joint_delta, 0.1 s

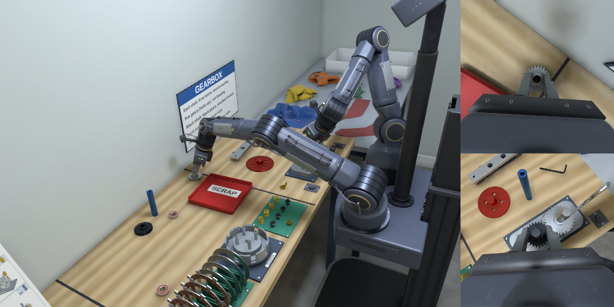R joints -24 22 35 127 -61 72 -57, 337 -68 110, 49 -27 -83, -49 -87 0, 37. L joints -3 63 10 47 -50 61 -125, 729 198 26, 35 21 -91, 51 -86 0, 25. Torso joints 455. Base. Camera -96 1165 860, 47 -71 -52, -86 -51 -9

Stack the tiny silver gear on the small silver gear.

R507459514472539526442500 L497477526504486530502476 B500500500
